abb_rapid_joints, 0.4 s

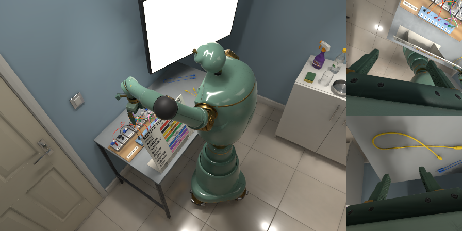R joints 39 54 -98 130 82 -146 52, 205 -332 102, 7 -60 -80, 100 5 5, 66. L joints -9 145 20 113 164 -84 55, 378 288 500, 0 0 -100, 0 -100 0, 110. Torso joints 416. Base. Camera -207 951 1487, 32 -56 -77, -91 -39 -10
T_ROB_R: MoveAbsJ [39.1,54.4,-97.7,130.1,81.7,-145.6,52.4], vmax, fine, tool0;
T_ROB_R: g_MoveTo 65.6;
T_ROB_L: MoveAbsJ [-9.2,144.6,19.8,113.4,164.1,-83.7,54.9], vmax, fine, tool0;
T_ROB_L: g_MoveTo 110.0;
Set_torso [415.7];
Set_base [0.0,0.0,0.0];

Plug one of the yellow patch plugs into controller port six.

T_ROB_R: MoveAbsJ [46.6,60.8,-103.3,121.9,47.8,-123.9,10.5], vmax, fine, tool0;
T_ROB_L: MoveAbsJ [-9.3,144.6,19.8,113.4,164.1,-83.6,54.9], vmax, fine, tool0;
